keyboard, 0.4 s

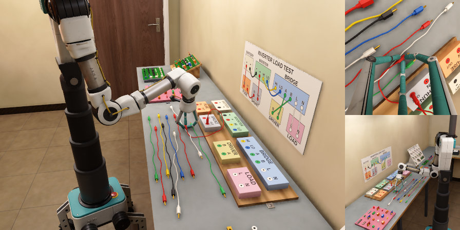R 58 690 1168, -3 93 37, 82 -19 54, 12, tips 0 -13 198, 12 6 197, -8 6 198. Base. Camera 703, -1 47 88, 100 2 0

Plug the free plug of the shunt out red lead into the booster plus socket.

> a1 r11 w1 z3 thumb 0 -2 1 index 2 1 1 middle -2 1 1
